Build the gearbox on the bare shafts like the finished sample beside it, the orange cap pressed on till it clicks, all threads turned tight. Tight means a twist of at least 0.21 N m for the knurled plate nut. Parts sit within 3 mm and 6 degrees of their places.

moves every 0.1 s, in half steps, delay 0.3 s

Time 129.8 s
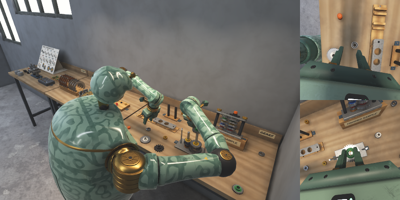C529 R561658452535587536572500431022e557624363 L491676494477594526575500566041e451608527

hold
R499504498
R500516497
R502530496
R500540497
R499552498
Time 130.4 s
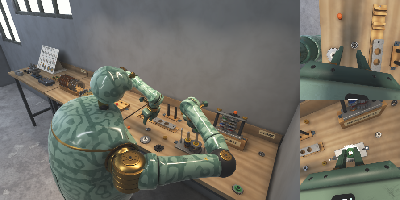C529 R561659452535587536572500431022e557625363 L491676494477594526575500566041e451608527

R499564498
R499562498
R500546500
R500526500500500500510
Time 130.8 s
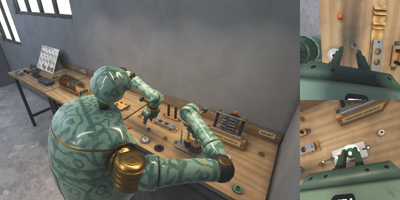C529 R561669452535587536572500431022e556630362 L491676494477594526575500566041e451608527

R499510498500500500509
hold
hold
hold
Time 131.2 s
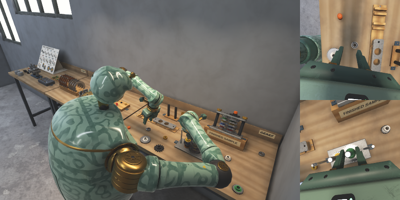C529 R561678452535587536572500431032e555637361 L491676494477594526575500566041e451608527

hold
R490486490
R481470480
R478452466500502500500
R484442459500506500510
R508462450500518500500
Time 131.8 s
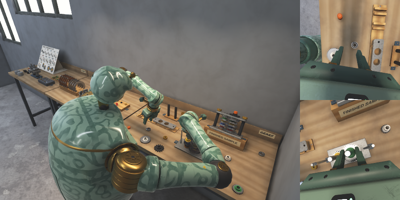C529 R561678451534587536572500431031e555636360 L491676494477594526575500566041e451608527

R535490441500530500500
R548508435500536500500
R551512433500538500500
R548514435500538500500
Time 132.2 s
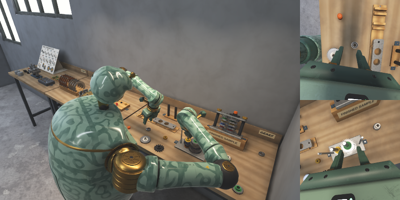C529 R558668443537586534568500427041e557630355 L491676494477594526575500566041e451608527

R548514435500538500500
R550516434498538501500
R550516434498536501500
R548516432500536500500
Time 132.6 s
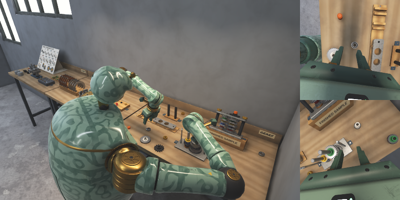C529 R569670429545586523546500411041e557629345 L491676494477594526575500566041e451608527

R547516434500536500500
R547516434500538500500
R546518437499538498500
R547520434499538498500
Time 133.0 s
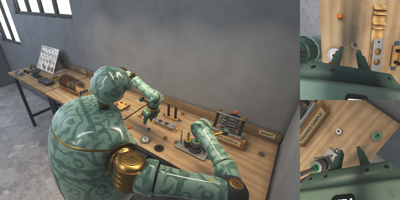C529 R579674415549587510520500402041e556628337 L491676494477594526575500566041e451608527

R545520435500536500500
R544522436500534500500
R539526443500532500500
R527530460500522500500
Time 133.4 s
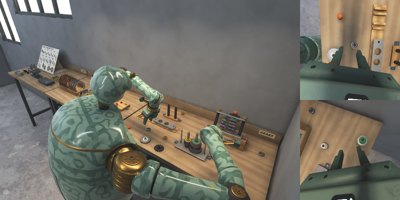C529 R589678401550587496493500400041e555629331 L491676494477594526575500566041e451608527

R517528476500514500500
R507516489
hold
hold
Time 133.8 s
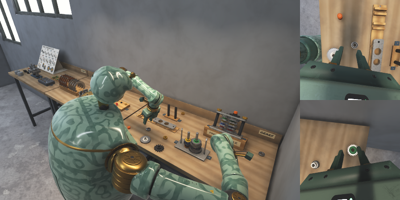C529 R597684389547587486471500404041e554630327 L491676494477594526575500566041e451608527

R500512500
R502528499
R500538497
R499540498
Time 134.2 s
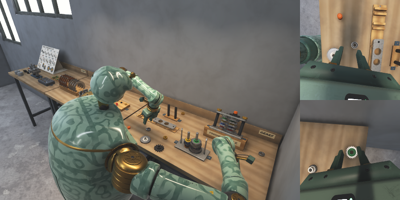C529 R598686388547587484468500405041e554631327 L491676494477594526575500566041e451608527

R498532501
R498522501
R500508500
R499502498
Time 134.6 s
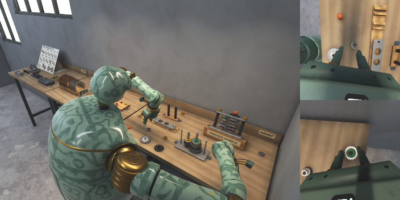C529 R598693388547587484468500405041e553634327 L491676494477594526575500566041e451608527

hold
R499498498500500500460
hold
hold
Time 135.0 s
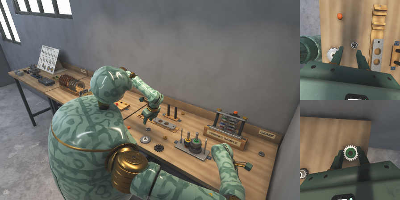C529 R598696388547587484468500405041e553636328 L491676494477594526575500566041e451608527

hold
R492494506500498500500
R483484517500490500500
R467470529499482498500
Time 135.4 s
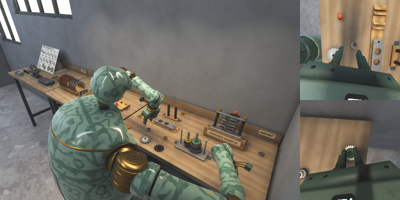C529 R598696388547587484468500405022e553636327 L491676494477594526575500566041e451608527

R450456543499474498500
R439448555500466500500
R435446560501464502500
R435444563500462500500
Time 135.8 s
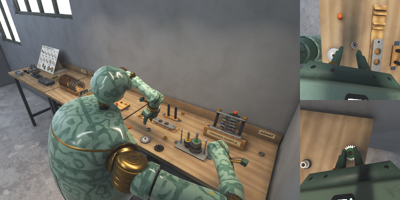C529 R593692392549587488477500403022e553635328 L491676494477594526575500566041e451608527

R436444564500462500500
R439442568500462500500
R440442569500462500500
R443442572500462500500
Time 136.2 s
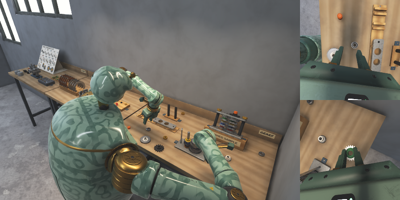C529 R582682403550587500501500400022e555631331 L491676494477594526575500566041e451608527

R447444574500462500500
R451444579500462500500
R456442582500462500500
R460444584501464502500
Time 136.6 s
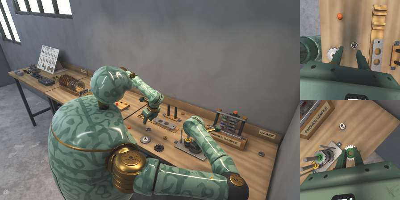C529 R568669420548587515531500405022e557627340 L491676494477594526575500566041e451608527

R461444586501462502500
R464454586502462499500
R464466589502462499500
R467496581502468499500
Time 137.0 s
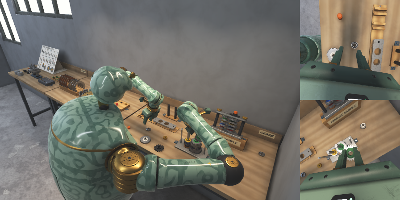C529 R560658436542587526553500415022e558621353 L491676494477594526575500566041e451607527

R475536567502472499500
R484558541500482500500
R494556518501492502500
R498538504
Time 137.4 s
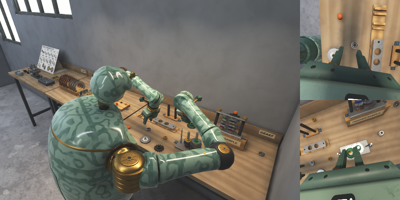C529 R553652454534587536574500433022e556621367 L491676494477594526575500566041e452607527

R500518497502500499500
hold
hold
hold
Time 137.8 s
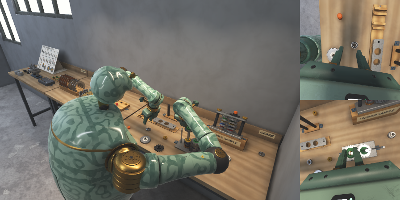C529 R551663460530587540579500439022e555630370 L491676494477594526575500566041e451608527

hold
R499508498500502500500
R499518496
R499528498500502500500
R499534498
R499542498
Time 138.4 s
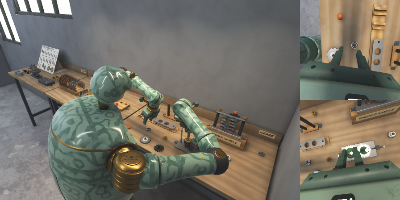C529 R551665460531587540579500438022e555630370 L491676494477594526575500566041e451608527

R500546500
R499540498
R499528498500500500510
R499514498
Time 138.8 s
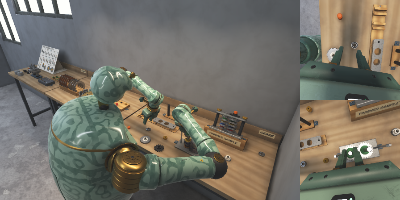C529 R551673459531587539578500438022e554635369 L491676494477594526575500566041e451608527

hold
hold
hold
hold
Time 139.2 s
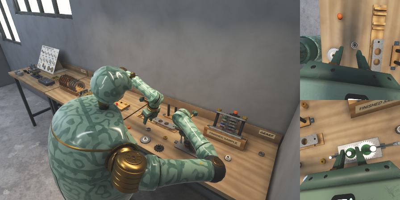C529 R551678459531587539578500438032e553639368 L491676494477594526575500566041e451608527

R498480501 L496502488
R498458501 L491504474
R500428500 L486510454
R502410496 L483516441
R515406493e510448500 L484522439
R536414484500500500509 L486526445
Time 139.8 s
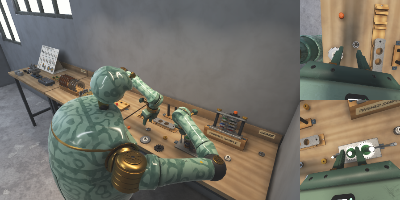C529 R551674460531587539578500438032e554637369 L490677492477594526575500566041e453607526

R565452473 L490526462
R590488465 L494524479e512524496
R602512461
R601520459 L499504498
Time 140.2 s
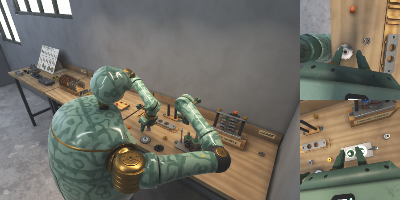C529 R555656458531587539578500438041e556626368 L487681480477594526575500566041e461609522

R601528459
R598530459
R599530461
R599530461
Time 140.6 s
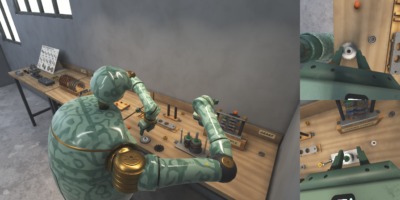C529 R575656450531587539578500438041e557628359 L486685477477594526575500566041e462612522

R598532462
R598534462
R591538462
R582540467
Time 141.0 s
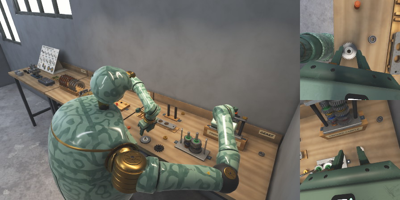C529 R593662442530587539579501438041e557633353 L486685477477594526575500566041e462612522

R558536479
R530530489
R512518496
hold
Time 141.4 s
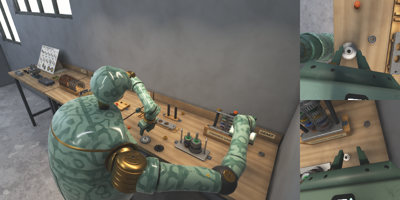C529 R614670434530587539578501438041e556635354 L486685477477594526575500566041e462612522

hold
hold
hold
L500514500
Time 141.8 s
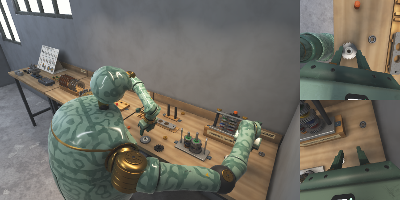C529 R620676432531587540578500438041e556636356 L486685477477594526575500566041e462612522

L502528499
L502538499
L500540500
L499534498
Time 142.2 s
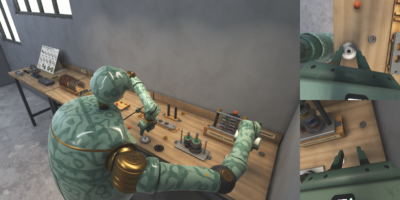C529 R620675432531586540578500438041e556636356 L487686477477594526575500566041e462613522

L499522498
hold
hold
hold
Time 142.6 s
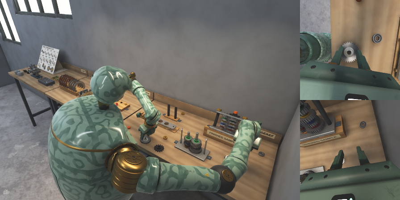C529 R620675432531586539578500438041e556636356 L487694477477594526575500566041e464619521

L500500500499500498460
hold
L497500500500500500500
hold
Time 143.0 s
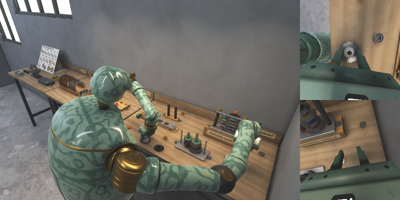C529 R620675432531586539578500438041e556636356 L487695477477594526575500566041e464620521

L502488499500502500500
L505472496500504500500
L516454492502512499500
L533438484500522500500
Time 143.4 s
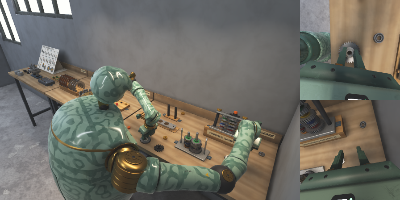C529 R620675432531586539578500438041e556636356 L487695477477594525575500566022e463620521

L546436478500530500500
L554440474500534500500e536470471
L555448473500536500500
L555454473500538500500
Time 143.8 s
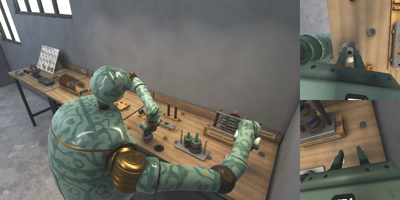C529 R620675432531586539578500438041e556636356 L492685475481594528582500557022e466614519

L559456475502538499500
L564456474500536497500
L569456475499536498500
L572456475500536500500
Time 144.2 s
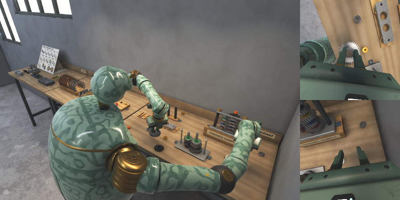C529 R620675432531586539578500438041e556636355 L504674469488594532595501532022e473608513

L579456474500536500500
L585454475499536498500
L591454475500536497500e534514457
L594456476500536497500
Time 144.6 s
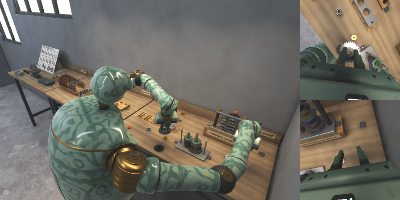C529 R620675432531586539578500438041e556636355 L519665463497594534600501506022e480605505

L598460475500538497500
L601464475500538497500
L599478476500536497500
L592496477500534497500
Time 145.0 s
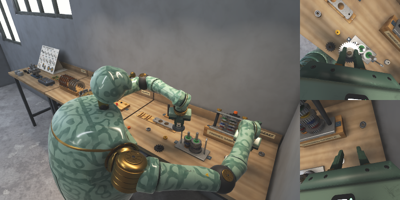C529 R620675432531586539578500438041e556636356 L538656458506594533598501479022e487607496

L569514483500526497500
L536528491500514497500
L512528498
hold
